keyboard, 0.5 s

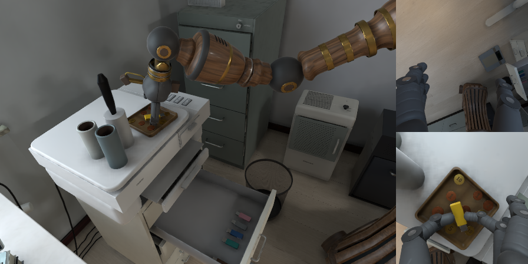R -166 429 589, -30 95 10, -10 -14 98, 16, tips 0 -22 129, 23 87 140, 0 11 132, -23 87 140. L 130 464 -117, 0 100 0, -40 0 92, 126, tips 0 76 145, 23 -74 147, 0 -74 147, -23 -74 147. Camera 852, -5 65 76, 100 7 0

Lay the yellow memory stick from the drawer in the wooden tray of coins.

R> a1 f5 x15 L> s1
